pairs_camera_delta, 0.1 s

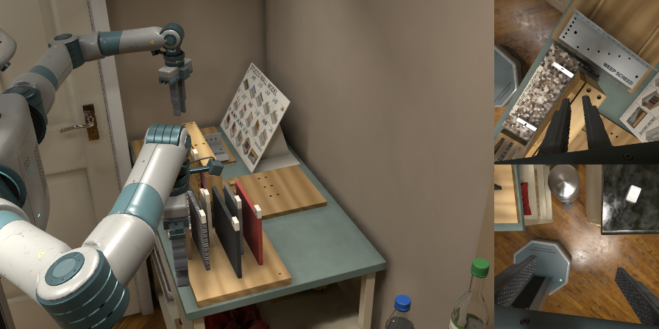R -133 186 1206, 3 86 51, 15 50 -85, 128. L -228 -183 2037, 4 87 50, 48 -45 75, 20. Base. Camera 1146, -4 -86 -51

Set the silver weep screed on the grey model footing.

R: position x=+0 y=+0 z=+0 | L: position x=-8 y=-14 z=+60 rotation rx=-0.1 ry=-11.8 rz=-6.5 | base forward=+0 left=+0 turn_left=+0.0
